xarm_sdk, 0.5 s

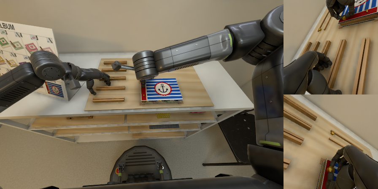R 475 -33 894, 1 1 -100, 98 -20 1, 5, tips 14 33 107, 18 60 109, 7 45 63, -10 43 55, -22 42 50. L 460 187 883, 1 0 -100, -70 71 -1, 69, tips 15 -5 124, 21 -89 125, 5 -89 125, -13 -89 122, -27 -92 108. Base. Head -3 47. Camera 140 -3 1271, 57 -4 -82, -5 -100 1
right.set_servo_cartesian([475.5, -33.4, 893.5, 179.5, -0.4, 78.3])
right.set_gripper_position(41)
right.move_thumb(14.1, 32.6, 106.8)
right.move_index(18.4, 59.6, 109.1)
right.move_middle(6.6, 44.7, 62.7)
right.move_ring(-10.2, 43.5, 55.4)
right.move_little(-21.6, 42.1, 50.4)
left.set_servo_cartesian([460.2, 187.2, 882.8, -179.6, 0.1, -135.5])
left.set_gripper_position(613)
left.move_thumb(15.0, -4.9, 124.0)
left.move_index(20.6, -89.1, 125.4)
left.move_middle(4.8, -89.1, 124.7)
left.move_ring(-12.6, -89.5, 121.9)
left.move_little(-27.4, -91.6, 108.4)
base.move(0.0, 0.0, 0.0)
head.move(-3.1, 47.0)

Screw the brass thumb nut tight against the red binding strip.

right.set_servo_cartesian([474.9, -33.9, 892.3, 179.8, 0.1, 65.7])
right.set_gripper_position(0)
right.move_thumb(21.0, 53.7, 92.8)
right.move_index(22.3, 38.3, 94.3)
right.move_ring(-10.2, 43.5, 55.3)
right.move_little(-21.4, 42.1, 50.3)
left.set_servo_cartesian([459.6, 188.3, 877.7, -179.9, 0.0, -135.4])
left.set_gripper_position(609)
left.move_thumb(15.8, -5.7, 124.2)
left.move_index(20.6, -87.8, 125.4)
left.move_middle(4.7, -88.9, 125.0)
left.move_ring(-12.6, -88.9, 121.8)
left.move_little(-27.5, -91.9, 108.5)
